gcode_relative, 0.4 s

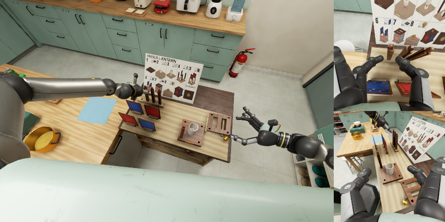R 400 -285 305, 42 83 -37, 90 -44 2, 85, tips 0 -52 145, 23 100 131, 0 50 147, -23 100 131. L 668 220 196, 68 -14 -72, -20 -98 0, 26, tips 0 23 145, 23 -102 129, 0 -21 146, -23 -103 129. Base. Head 6 58. Camera 123 5 849, 52 5 -85, 10 -100 0

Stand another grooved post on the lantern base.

T1 G91 G1 X-0.4 Y-0.2 Z0.1 A0.0 B0.0 C0.0 S85.2
T2 G91 G1 X9.1 Y-2.8 Z-7.8 A0.0 B0.0 C0.0 S26.1
